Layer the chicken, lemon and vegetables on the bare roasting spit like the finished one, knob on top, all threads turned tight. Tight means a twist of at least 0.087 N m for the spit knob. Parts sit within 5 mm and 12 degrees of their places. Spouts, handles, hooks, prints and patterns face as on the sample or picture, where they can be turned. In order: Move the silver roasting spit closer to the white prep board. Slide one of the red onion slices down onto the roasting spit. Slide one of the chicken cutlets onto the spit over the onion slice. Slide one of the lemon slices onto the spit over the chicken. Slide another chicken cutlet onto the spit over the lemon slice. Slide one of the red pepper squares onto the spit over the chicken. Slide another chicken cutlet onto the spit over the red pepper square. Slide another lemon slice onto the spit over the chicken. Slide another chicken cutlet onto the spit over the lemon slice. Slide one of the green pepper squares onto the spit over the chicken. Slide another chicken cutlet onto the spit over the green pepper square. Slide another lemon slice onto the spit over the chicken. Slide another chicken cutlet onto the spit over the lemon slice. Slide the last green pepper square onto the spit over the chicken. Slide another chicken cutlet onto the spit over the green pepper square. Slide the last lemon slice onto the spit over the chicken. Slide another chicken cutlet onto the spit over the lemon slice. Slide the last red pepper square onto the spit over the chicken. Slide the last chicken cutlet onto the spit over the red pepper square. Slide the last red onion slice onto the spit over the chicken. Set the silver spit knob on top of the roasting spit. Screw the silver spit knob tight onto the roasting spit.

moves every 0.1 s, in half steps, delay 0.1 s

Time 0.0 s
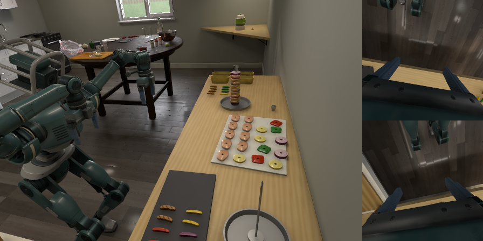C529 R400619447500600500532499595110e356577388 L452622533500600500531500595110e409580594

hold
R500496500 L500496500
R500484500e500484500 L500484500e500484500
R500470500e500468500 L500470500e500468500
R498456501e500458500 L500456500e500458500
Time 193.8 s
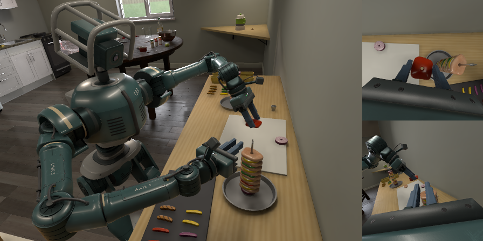C529 R538605395574503567567500426014e425602338 L562615437541586471441501419052e538579525

L451472432498528501500
L463480450499520498500
L477488470500512500500
L488496486498506501500
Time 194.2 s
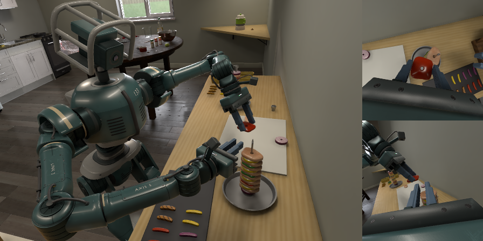C529 R538605395574503567567500426014e425602338 L552609424535587464427501431052e540576516

hold
L500500500
hold
hold
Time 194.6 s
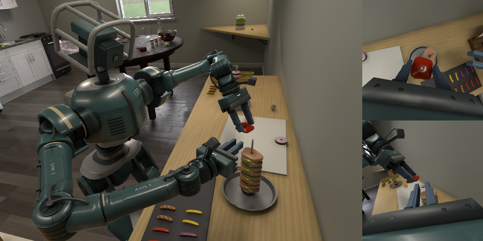C529 R538605395574503567567500426014e425602338 L552609423534586463426500432052e540576516

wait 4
L498498501
hold
hold
hold
L503502482
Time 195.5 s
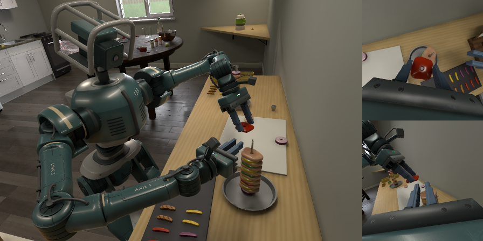C529 R538605395574503567567500426014e425602338 L551609423534586463426500432052e540576516

L506502464
L510502450e504488452
L512502446
R500500500 L510506455
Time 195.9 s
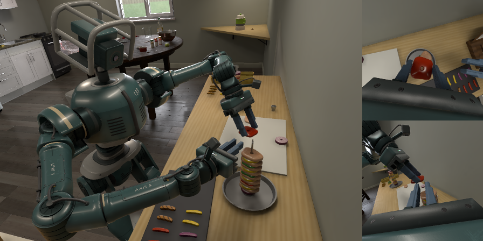C529 R538605395574503567567500426014e425602338 L554609413534587463427500432052e541574507

L507512471
L504514486
L500512494
L500508500
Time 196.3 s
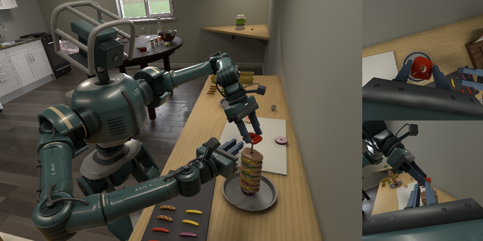C529 R538605395574503567567500426014e425602338 L555612409534587463427500432052e541575503

hold
hold
hold
L500502500500500500512
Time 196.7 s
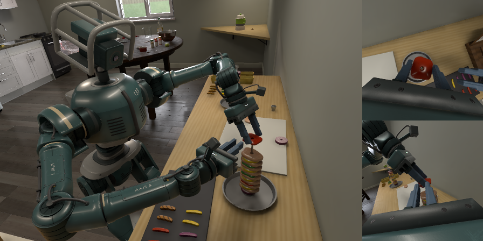C529 R538605395574503567567500426014e425602338 L555612409534586463426500432052e541575503

hold
L500502500
L500498500
L500480503
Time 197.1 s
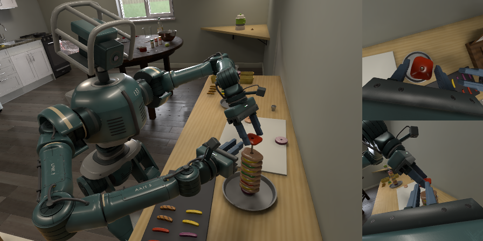C529 R538605395574503567567500426014e425602338 L555612409534586463426500432064e541575503

L501462507500502500500
L508462528501506502500
R503500503 L515474552503510500500
R517498517 L522492576503516500500
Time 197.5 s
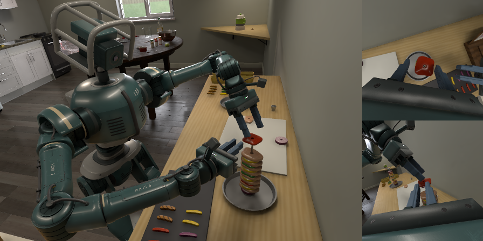C529 R538605395574503567567500426014e425602338 L556605415532587462424500435064e541574509

R535498533 L525508592503520503500
R555498550 L528528599503520503500
R564498558 L527542595503520503500e475534594
R563502557 L525548592504522502500e468530589
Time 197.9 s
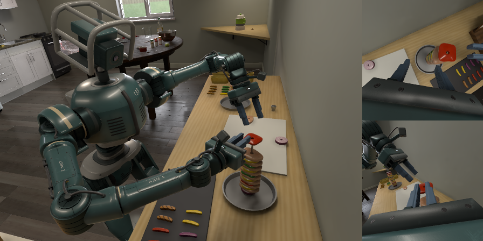C529 R548604405574503568568500426014e437602344 L562610436525588459415500447064e537581529

R554508549 L525548592504522502500
R535520533 L525548592504520502500
R520532517 L523550590504520502500
R507544505 L523548590504522502500
